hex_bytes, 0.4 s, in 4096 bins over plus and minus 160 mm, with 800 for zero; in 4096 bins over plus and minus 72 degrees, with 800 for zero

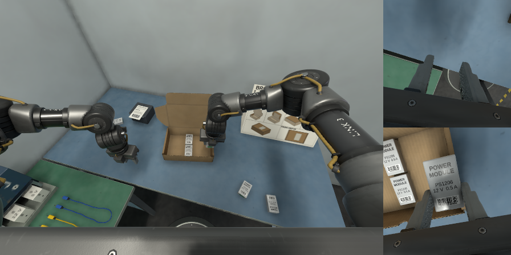R 95 629 394, 2 98 22, 100 -1 -6, 41. L -283 627 294, 0 100 3, 99 0 -14, 40. Base. Head 0 52. Camera 751, 0 79 62, 100 0 0

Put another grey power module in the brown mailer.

8AF6A28207F88017EFAD3800800800800800800A26800800800800800
